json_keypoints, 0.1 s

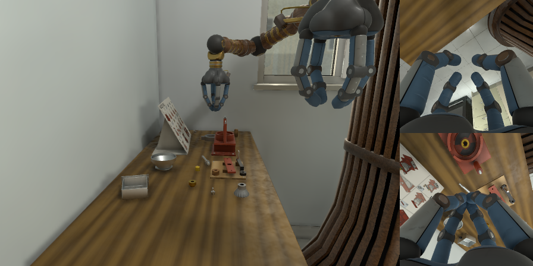R 520 -332 240, 0 1 -100, -5 100 1, 2, tips 0 -11 180, 11 0 180, 0 11 180, -11 0 181. L 413 417 367, 0 0 -100, 0 -100 0, 36, tips 0 28 179, 27 0 179, 0 -27 179, -27 0 179. Base. Camera 702 892 420, -9 -97 -24, -100 9 0
{"right": {"points": [520.5, -332.8, 360.1, 520.9, -343.3, 240.1, 519.8, -321.0, 240.2], "thumb": [0.0, -11.1, 180.3], "index": [11.4, -0.3, 180.5], "middle": [0.5, 10.8, 180.3], "ring": [-10.7, -0.1, 180.7]}, "left": {"points": [413.7, 417.0, 487.2, 413.3, 389.0, 367.3, 413.3, 444.6, 367.2], "thumb": [0.0, 27.9, 178.9], "index": [27.3, 0.0, 178.7], "middle": [0.0, -27.3, 178.7], "ring": [-27.3, 0.0, 178.7]}, "base": [0.0, 0.0, 0.000]}

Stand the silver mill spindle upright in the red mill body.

{"right": {"points": [523.4, -327.8, 349.7, 524.1, -337.1, 229.6, 522.2, -317.2, 229.8], "thumb": [0.0, -9.1, 178.3], "index": [7.4, -1.3, 177.5], "middle": [0.5, 6.8, 177.3], "ring": [-6.6, -0.1, 177.7]}, "left": {"points": [413.0, 416.8, 487.5, 412.8, 388.9, 367.5, 412.8, 444.3, 367.5], "thumb": [0.0, 27.3, 179.3], "index": [27.3, 0.0, 179.3], "middle": [0.0, -27.3, 179.3], "ring": [-27.3, 0.0, 179.3]}, "base": [-0.2, -0.1, 0.001]}
